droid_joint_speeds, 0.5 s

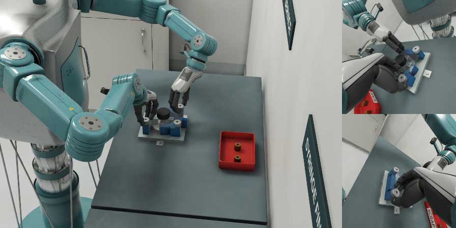R joints 81 41 -95 127 55 -52 29, 368 -42 73, 0 0 -100, 43 90 0, 27, tips 12 26 124, 25 68 125, 7 68 125. L joints 81 21 -84 71 113 -75 -76, 473 45 72, 0 0 -100, 50 87 0, 27, tips 16 -27 124, 24 -69 126, 5 -68 126. Torso joints 343. Base. Camera 600 -1296 1062, -9 79 -61, 99 12 0

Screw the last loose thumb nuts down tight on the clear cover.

[-0.01, 0.00, 0.01, 0.01, -0.02, -0.02, 0.03, 0.85, 0.005, 0.010, 0.000, -0.002, -0.019, 0.000, 0.000, -0.019, 0.000, 0.01, 0.00, -0.01, -0.01, 0.01, -0.01, -0.01, 0.81, 0.000, -0.007, 0.000, -0.001, 0.013, 0.000, 0.001, 0.010, 0.000, 0.000, 0.000, 0.000, 0.000]
